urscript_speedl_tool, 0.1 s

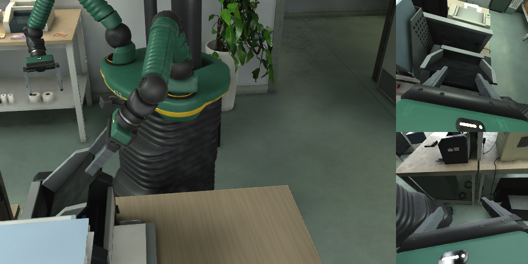R -617 868 1676, 28 67 -69, -92 -3 -40, 110. L -274 717 986, -64 76 -7, -11 0 99, 81. Base. Camera 1086, 0 54 84, 100 -1 0

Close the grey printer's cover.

speedl(in_tool([0.000, 0.000, 0.000, 0.00, 0.00, 0.00]), a=5) # right
rq_move(0) # right
speedl(in_tool([-0.140, 0.000, 0.048, 0.00, 0.00, 0.00]), a=5) # left
rq_move(68) # left
set_base([0.000, 0.000, 0.00])
